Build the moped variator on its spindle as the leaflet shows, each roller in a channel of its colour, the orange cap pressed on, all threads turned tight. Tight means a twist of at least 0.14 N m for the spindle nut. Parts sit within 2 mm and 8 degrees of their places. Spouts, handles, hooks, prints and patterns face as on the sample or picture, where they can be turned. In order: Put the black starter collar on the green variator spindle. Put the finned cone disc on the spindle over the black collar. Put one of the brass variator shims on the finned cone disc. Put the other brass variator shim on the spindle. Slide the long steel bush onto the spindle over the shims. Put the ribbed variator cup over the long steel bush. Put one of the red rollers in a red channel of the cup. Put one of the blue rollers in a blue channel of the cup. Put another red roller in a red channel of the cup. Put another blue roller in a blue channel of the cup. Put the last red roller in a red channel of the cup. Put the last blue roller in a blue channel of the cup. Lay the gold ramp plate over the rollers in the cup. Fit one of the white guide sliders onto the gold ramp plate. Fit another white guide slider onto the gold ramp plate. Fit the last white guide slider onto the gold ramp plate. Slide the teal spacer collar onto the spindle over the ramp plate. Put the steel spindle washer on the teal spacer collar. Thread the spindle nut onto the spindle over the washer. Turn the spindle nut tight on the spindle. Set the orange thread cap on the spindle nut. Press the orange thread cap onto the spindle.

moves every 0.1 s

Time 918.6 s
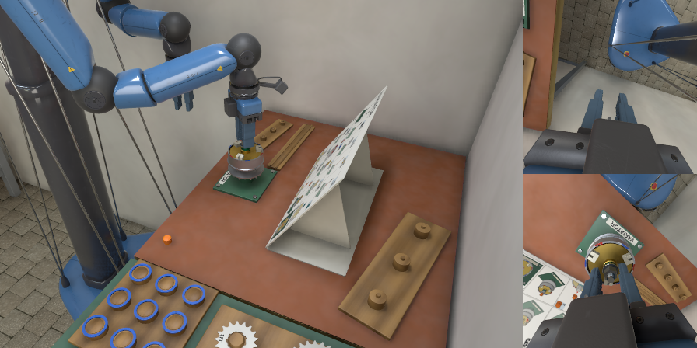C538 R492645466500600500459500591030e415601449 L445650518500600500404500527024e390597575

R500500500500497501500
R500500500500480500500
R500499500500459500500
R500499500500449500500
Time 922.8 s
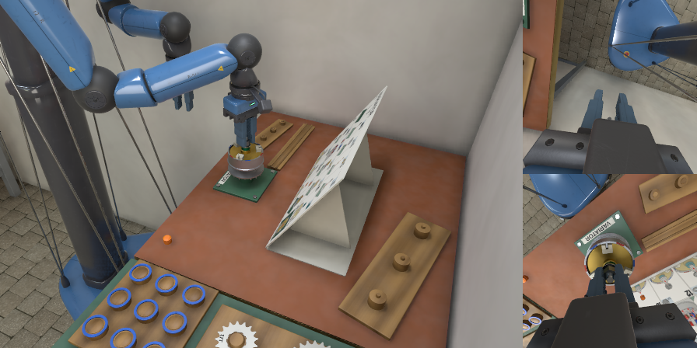C538 R492645466500600500580500560018e415601449 L445651518500600500404500527024e390597575

R500500500500551500500
R500500500500551500500
R500500500500551500500
R500500500500551500500
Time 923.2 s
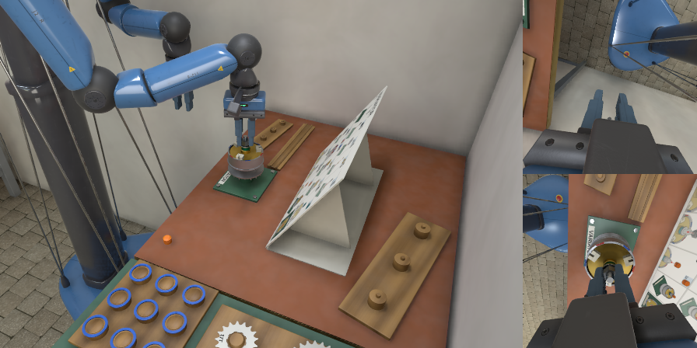C538 R492645466500600500599500486018e415601449 L445651518500600500404500527024e390597575

R500500500500550500500
R500500500500551500500
R500500500500551500500
R501500500500551500500
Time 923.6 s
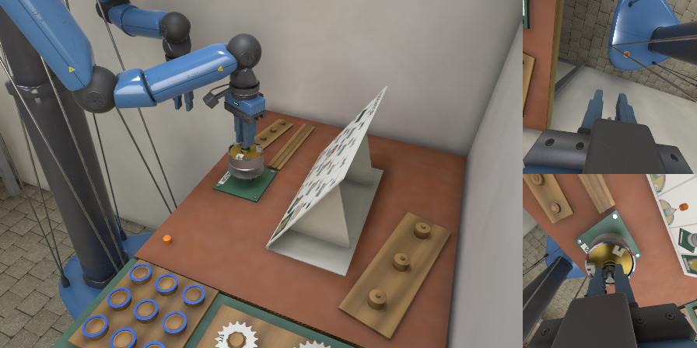C538 R492645466500600500561500421018e415601449 L445651518500600500404500527024e390597575

R501500500500551500500
R501499500500551500500
R501499500500551500500
R501499499500551500500
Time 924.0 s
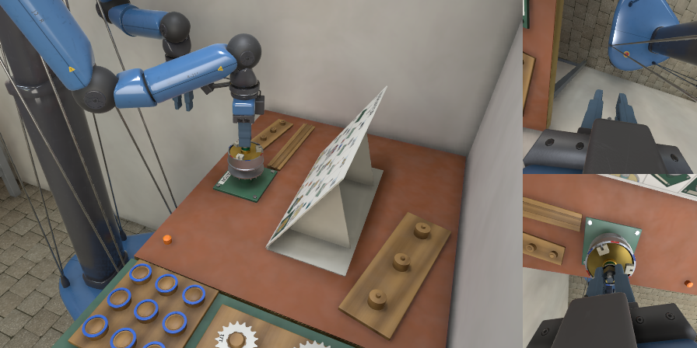C538 R492645466500600500487500401018e415601449 L445651518500600500404500527024e390597575

R501499499500551500500
R501499499500551500500
R501499499500551500500
R501499499500551500500
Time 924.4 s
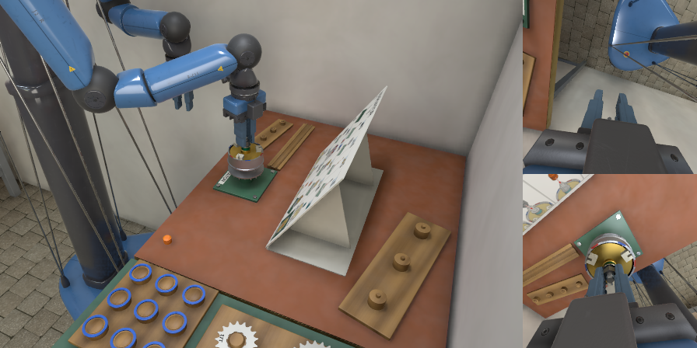C538 R492646466500600500421500438018e415601449 L445650518500600500404500527024e390597575

R501499499500549500500
R501499499500532500500
hold
hold
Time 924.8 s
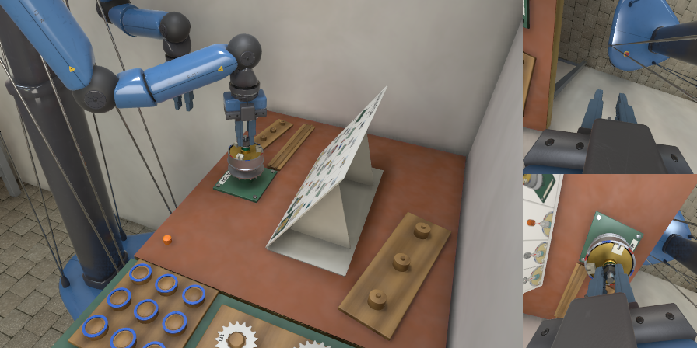C538 R492646466500600500402500482018e415601449 L445651518500600500404500527024e390597575

R500499499500500500500
hold
R500499498500501500500
R500499498500511500500
R500499499500523500500
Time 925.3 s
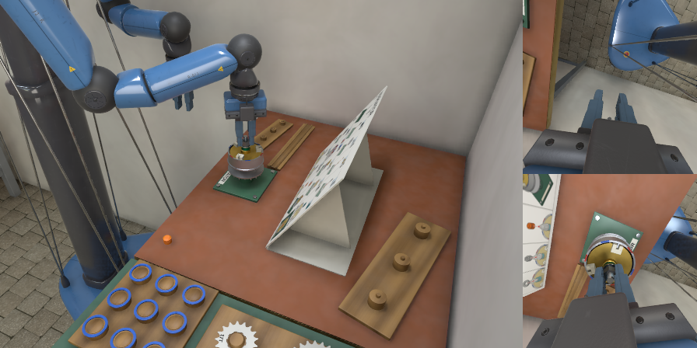C538 R492646466500600500401500489018e415601449 L446651518500600500404500527024e390597575

R500499499500529500500
R500499499500529500500
R500499499500519500500
R500499499500507500500
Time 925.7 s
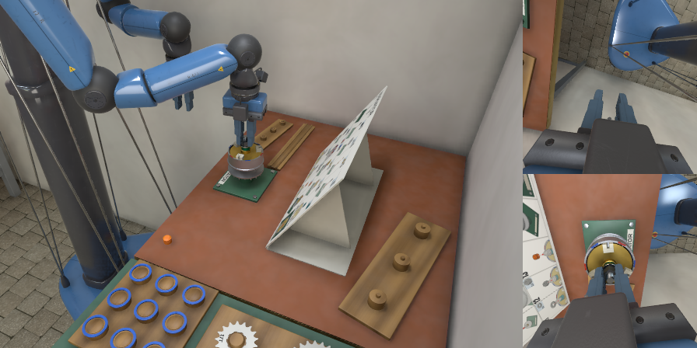C538 R492646466500600500404500527018e415601449 L446651518500600500404500527024e390597575

hold
hold
R500499498500513500500
R500499498500526500500
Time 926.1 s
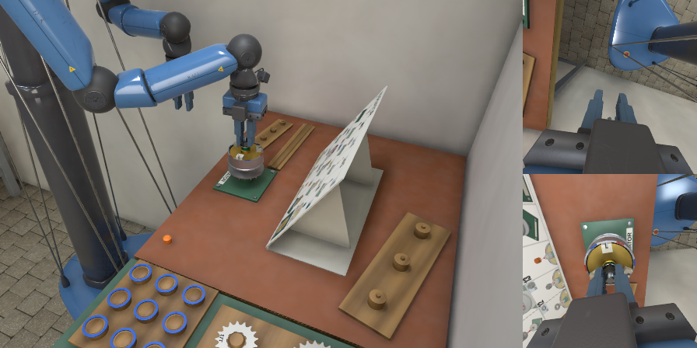C538 R492646466500600500407500536018e415601449 L445651518500600500404500527024e390597575

R500499499500530500500
R500499499500528500500
R500499499500517500500
hold
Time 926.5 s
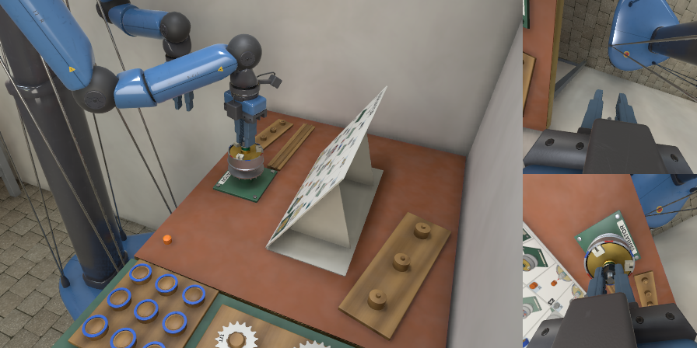C538 R492646466500600500427500568018e415601449 L445651518500600500404500527024e390597575

R500499499500501500500
hold
hold
R500499499500510500500
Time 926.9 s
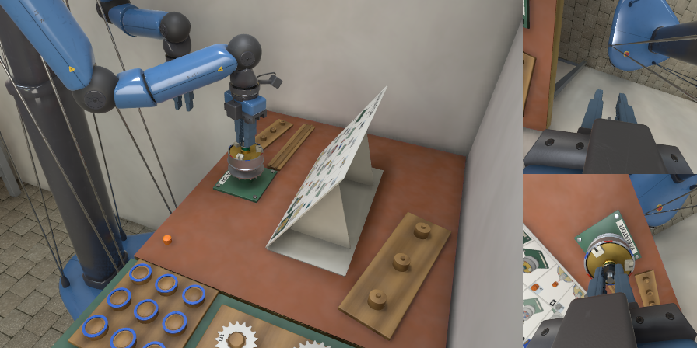C538 R492646466500600500428500569018e415601449 L445651518500600500404500527024e390597575

R500499499500521500500
R500499499500524500500
R499499499500523500500
R499499499500514501500
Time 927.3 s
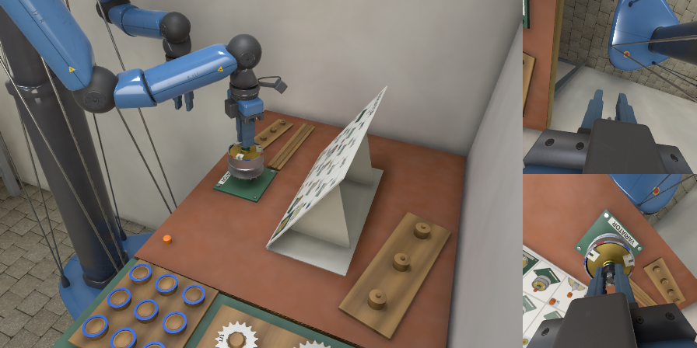C538 R492646466501600500455500589018e415601449 L446651518500600500404500527024e390597575

hold
R500499499500501500500
hold
R500499499500501500511
hold
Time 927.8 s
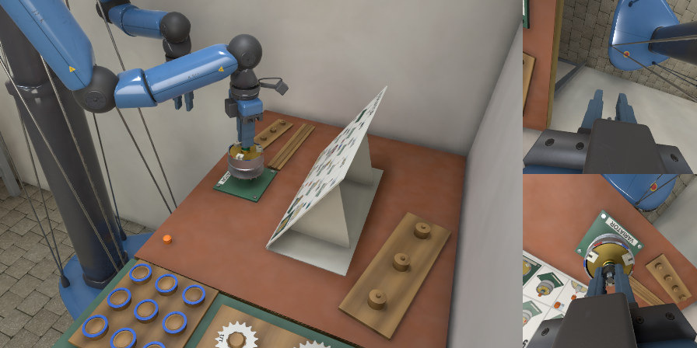C538 R492646466500600501458499591018e415601449 L445651518500600500404500527024e390597575

hold
hold
R499499500500496500500
R499499500500480500500
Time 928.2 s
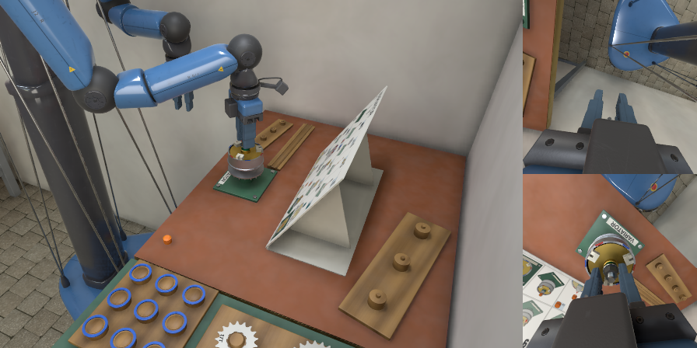C538 R492645466500600501457500590029e415601449 L445651518500600500404500527024e390597575

R500500500500464500500
R500500500500456500500
R500500500500455500500
R500500500500455500500
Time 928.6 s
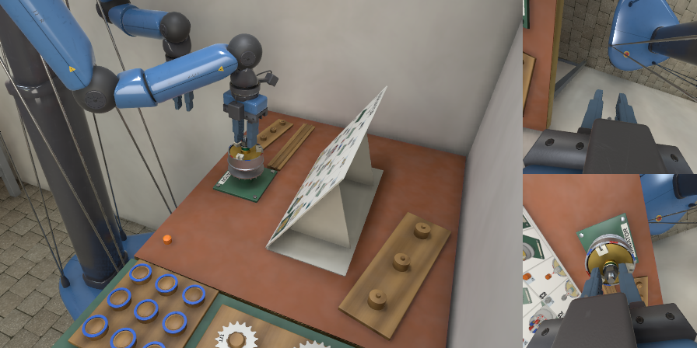C538 R492645466500600500412500548029e415601449 L445651518500600500404500527024e390597575

R500500500500454500500
R500500500500454500500
R500500500500455500500
R500499501500455500500
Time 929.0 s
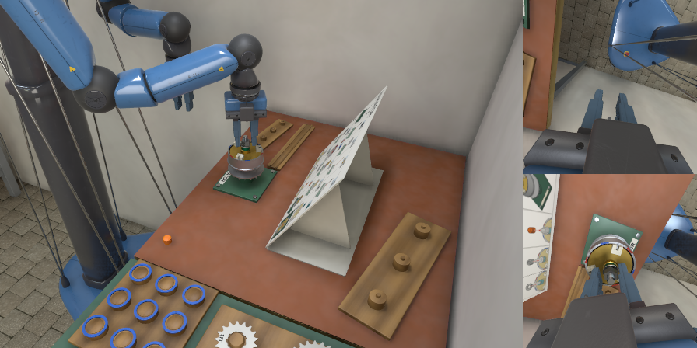C538 R492645466500600500402500481029e415601449 L445651518500600500404500527024e390597575

R499499501500455500500
R499500500500455500500
R500500499501457500500
R500500500501474500500
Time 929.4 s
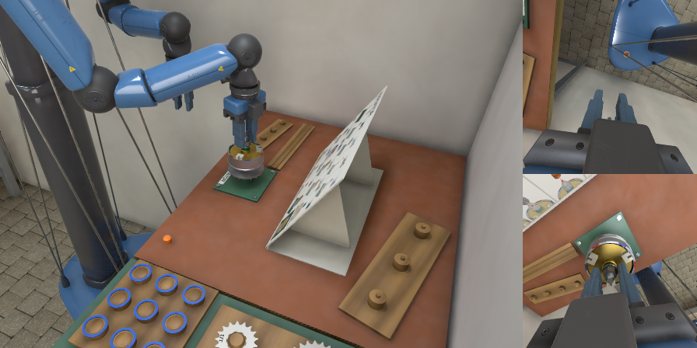C538 R492645466500600500436500423029e415601449 L445651518500600500404500527024e390597575

R500501500500491500500
hold
hold
R500499500500501500471
hold
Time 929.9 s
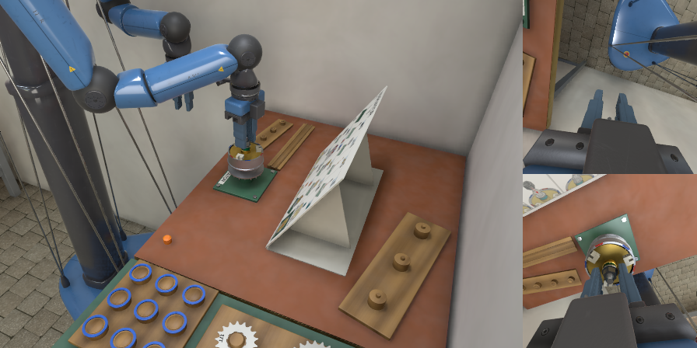C538 R492646466500600500442500419029e415601449 L445651518500600500404500527024e390597575

hold
hold
hold
hold
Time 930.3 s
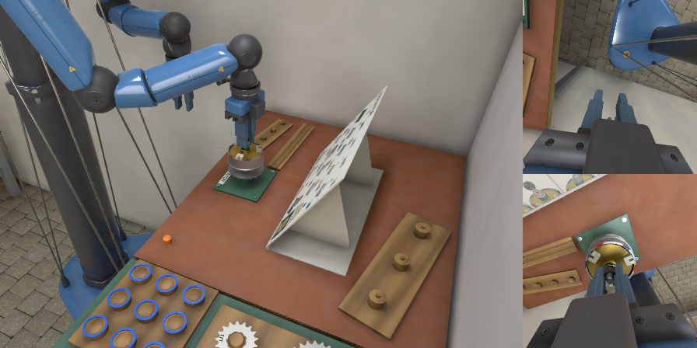C538 R492646466500600500442500419018e415601449 L446651518500600500404500527024e390597575

R500500500500502500500
R500500500500513500500
R500500500500525500500
R500500500500531500500
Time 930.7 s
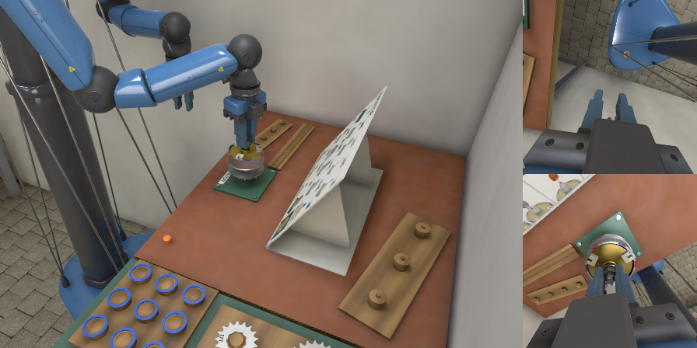C538 R492646466500600500424500435020e415601449 L445651518500600500404500527024e390597575

R500500500500529500500
R500500500500518500500
R500500500500507500500
hold
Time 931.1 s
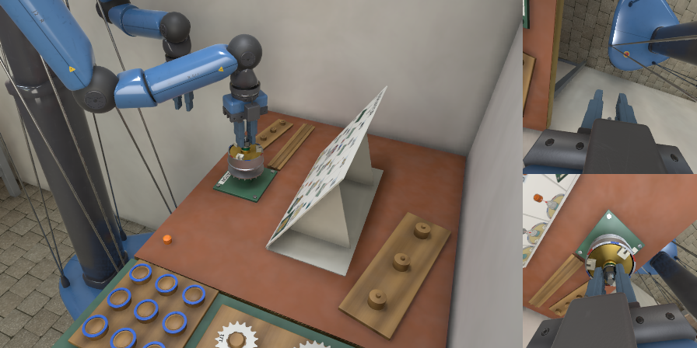C538 R492646466500600500412500453020e415601449 L445650518500600500404500527024e390597575

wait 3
R500501500
R500502500
hold
hold
R500502500500500500513
hold
hold
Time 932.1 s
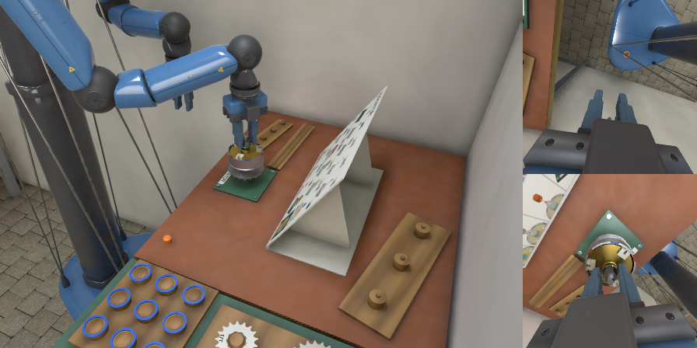C538 R492646466500600500412500453033e415601449 L445651518500600500404500527024e390597575

hold
R500495500
R500487500500500499500
R496480495500499498500
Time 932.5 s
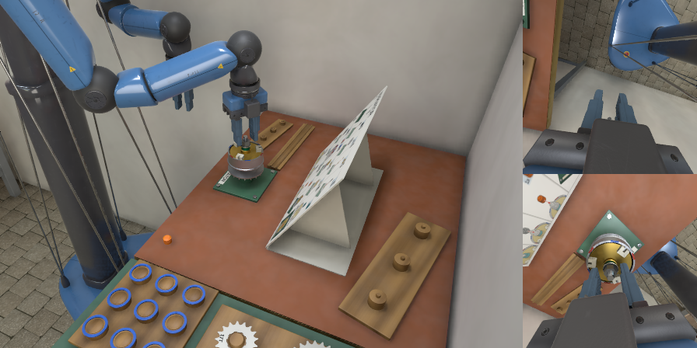C538 R492642466501600500412501453033e415601449 L446651518500600500404500527024e390597575

R489475486500498497500
R481482475500496498500
R474499466500494500500
R470513462500492501500
